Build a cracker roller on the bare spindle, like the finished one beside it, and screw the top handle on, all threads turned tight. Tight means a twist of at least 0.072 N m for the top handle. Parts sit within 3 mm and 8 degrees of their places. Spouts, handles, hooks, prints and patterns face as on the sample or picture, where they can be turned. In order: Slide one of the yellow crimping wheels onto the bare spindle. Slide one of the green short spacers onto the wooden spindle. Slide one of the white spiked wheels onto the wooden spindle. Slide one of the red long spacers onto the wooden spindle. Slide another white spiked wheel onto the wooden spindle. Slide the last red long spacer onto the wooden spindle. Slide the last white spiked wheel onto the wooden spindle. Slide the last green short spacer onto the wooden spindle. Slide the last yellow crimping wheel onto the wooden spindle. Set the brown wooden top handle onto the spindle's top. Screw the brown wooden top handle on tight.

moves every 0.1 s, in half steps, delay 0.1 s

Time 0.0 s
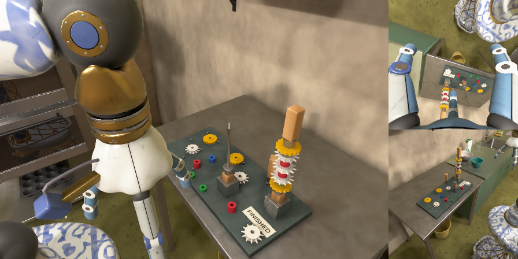C536 R484577301500600500464500593142t500418647i571541647m429541647e405529296

hold
B503502502
B510505507
B519511514
B528516520
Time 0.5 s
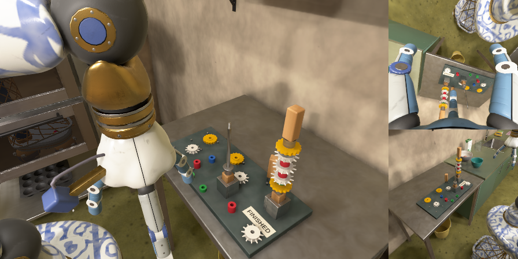C536 R486577304500600500463500593142t500418647i571541647m429541647e406529297

B535520525
B539522528
B541523530
B541523529
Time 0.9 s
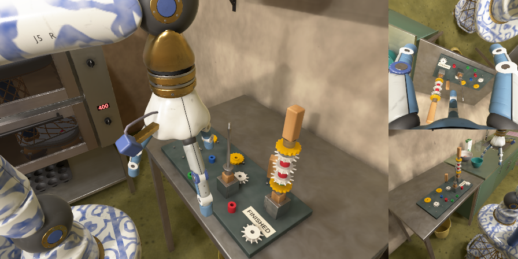C536 R497577326500600500456500590142t500418647i571541647m429541647e417529311

B537522527
B531518523
B524513517
B515508510
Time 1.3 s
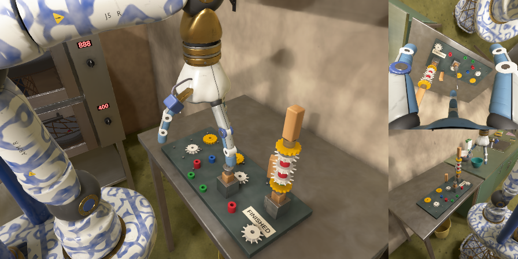C536 R506577348500600500449500586142t500418647i571541647m429541647e428529327

B506504504
hold
hold
hold
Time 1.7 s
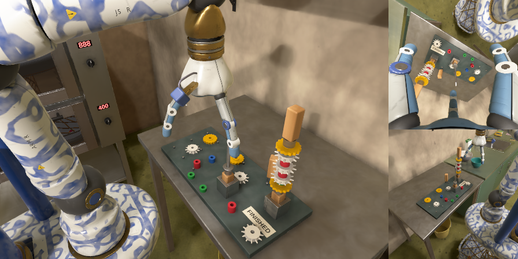C536 R507577351500600500448500585142t500418647i571541647m429541647e430529332

hold
hold
R500498500
R504492507500502500500t500506500i495497500m505497500
R509492517500504500500t500512500i490494500m510494500
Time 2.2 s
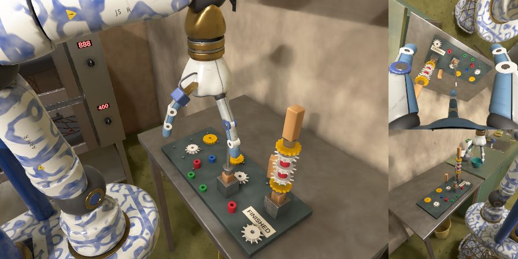C536 R508577351500600500448500585142t500418647i571541647m429541647e430529331

R514510531500508500500t500511500i490494500m510494500
R522534544500512500500t500509499i491495499m509495499
R527556555500514500500t500506500i491495500m509495500
R530568563500516500500t500505500i490495500m510495500
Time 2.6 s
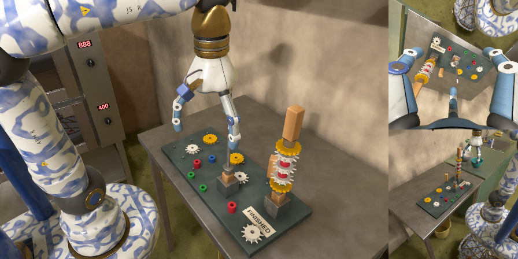C536 R511579357500600499453500588120t500431647i559534647m441534647e433528336

R534568570500520500500t500506500i490494500m510494500
R536566575501522499500t500507500i490494500m510494500
R536568578501520499500t500508500i490494500m510494500
R533568578501520499500t500508500i496498500m504498500
